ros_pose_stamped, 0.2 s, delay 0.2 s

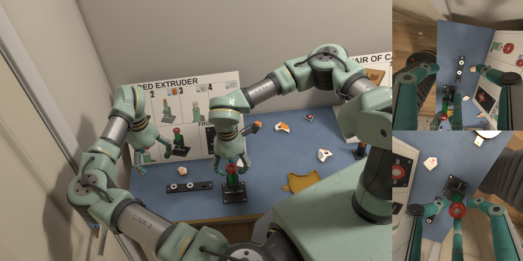R 474 34 156, -1 -1 -100, -89 45 1, 41, tips 0 -29 146, 24 14 147, -25 14 146. L 594 243 209, 0 0 -100, 97 25 0, 79, tips 0 48 147, 41 -24 147, -41 -24 147. Base. Camera -168 318 1079, 66 -20 -73, -43 -89 -14
right_pose: {position: {x: 0.4742, y: 0.0342, z: 0.1564}, orientation: {x: 0.522, y: -0.853, z: 0.000, w: 0.006}}
right_gripper: {position: 0.0411}
right_thumb: {thumb_x: 0.0000, thumb_y: -0.0286, thumb_z: 0.1464}
right_index: {index_x: 0.0244, index_y: 0.0142, index_z: 0.1465}
right_middle: {middle_x: -0.0251, middle_y: 0.0143, middle_z: 0.1465}
left_pose: {position: {x: 0.5943, y: 0.2426, z: 0.2091}, orientation: {x: 0.614, y: 0.789, z: -0.001, w: 0.002}}
left_gripper: {position: 0.0795}
left_thumb: {thumb_x: 0.0000, thumb_y: 0.0478, thumb_z: 0.1468}
left_index: {index_x: 0.0414, index_y: -0.0240, index_z: 0.1467}
left_middle: {middle_x: -0.0411, middle_y: -0.0240, middle_z: 0.1466}
base: {forward: 0.0000, left: 0.0000, turn_left: 0.000}

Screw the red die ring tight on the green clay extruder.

right_pose: {position: {x: 0.4736, y: 0.0348, z: 0.1563}, orientation: {x: 0.872, y: -0.489, z: -0.002, w: 0.004}}
right_gripper: {position: 0.0414}
right_thumb: {thumb_x: 0.0000, thumb_y: -0.0283, thumb_z: 0.1464}
right_index: {index_x: 0.0252, index_y: 0.0137, index_z: 0.1464}
right_middle: {middle_x: -0.0251, middle_y: 0.0143, middle_z: 0.1464}
left_pose: {position: {x: 0.5941, y: 0.2427, z: 0.2093}, orientation: {x: 0.614, y: 0.789, z: -0.001, w: 0.002}}
left_gripper: {position: 0.0792}
left_thumb: {thumb_x: 0.0000, thumb_y: 0.0482, thumb_z: 0.1467}
left_index: {index_x: 0.0413, index_y: -0.0241, index_z: 0.1467}
left_middle: {middle_x: -0.0414, middle_y: -0.0242, middle_z: 0.1466}
base: {forward: 0.0001, left: 0.0001, turn_left: 0.000}
